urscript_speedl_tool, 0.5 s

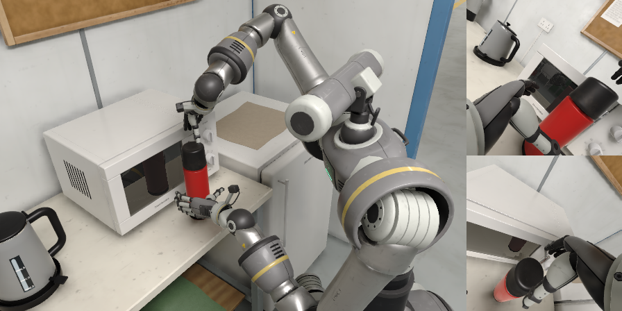R -144 543 994, -8 100 -4, -42 0 91, 81, tips 13 -10 103, 18 89 104, 3 90 105, -11 90 102, -24 88 86. L -130 690 910, -14 15 98, 99 0 14, 81, tips 13 27 93, 18 -105 94, 3 -106 95, -11 -106 92, -25 -102 74. Camera 1648, -2 53 85, 100 4 0

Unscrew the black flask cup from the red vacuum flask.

speedl(in_tool([-0.002, 0.002, 0.019, 0.00, -0.01, 0.00]), a=5) # right
rq_move(0) # right
set_thumb([0.000, 0.000, 0.000]) # right
set_index([0.000, 0.000, 0.000]) # right
set_middle([0.000, 0.000, 0.000]) # right
set_ring([0.000, 0.000, 0.000]) # right
set_little([0.000, 0.000, 0.000]) # right
speedl(in_tool([0.005, 0.003, 0.034, 0.00, 0.00, 0.00]), a=5) # left
rq_move(0) # left
set_thumb([0.000, 0.000, 0.000]) # left
set_index([0.000, 0.000, 0.000]) # left
set_middle([0.000, 0.000, 0.000]) # left
set_ring([0.000, 0.000, 0.000]) # left
set_little([0.000, 0.000, 0.000]) # left
